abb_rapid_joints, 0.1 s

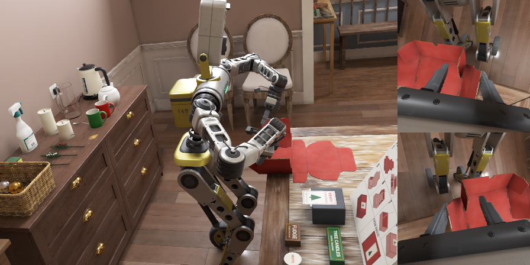R joints 66 64 -80 130 106 -76 56, 246 -141 124, -37 40 -84, 0 90 43, 60. L joints 63 66 -77 130 107 -78 54, 247 155 123, -38 -40 -83, 0 90 -43, 60. Torso joints 381. Base. Camera 396 -1500 996, -25 85 -47, 97 20 -15
T_ROB_R: MoveAbsJ [66.3,63.6,-79.8,130.4,106.2,-76.0,56.4], vmax, fine, tool0;
T_ROB_R: g_MoveTo 59.8;
T_ROB_L: MoveAbsJ [63.3,65.9,-76.6,129.7,106.9,-77.9,53.7], vmax, fine, tool0;
T_ROB_L: g_MoveTo 59.7;
Set_torso [381.1];
Set_base [0.0,0.0,0.0];

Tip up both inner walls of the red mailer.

T_ROB_R: MoveAbsJ [61.9,72.2,-80.2,125.9,106.5,-76.1,42.3], vmax, fine, tool0;
T_ROB_R: g_MoveTo 43.8;
T_ROB_L: MoveAbsJ [58.6,73.9,-76.9,124.3,107.8,-77.8,38.9], vmax, fine, tool0;
T_ROB_L: g_MoveTo 43.8;
